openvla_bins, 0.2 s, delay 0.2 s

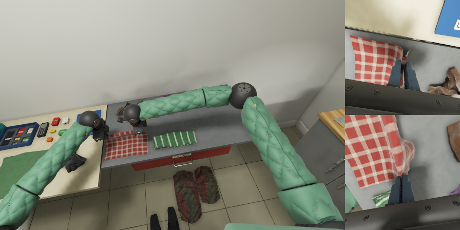R -179 93 1013, 4 48 88, -16 -86 48, 3. L -378 123 1005, 5 48 87, -15 -86 48, 9. Base. Camera 1645, -7 -65 -75

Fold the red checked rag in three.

129 135 122 139 126 129 10 129 135 121 139 126 129 12 128 128 128
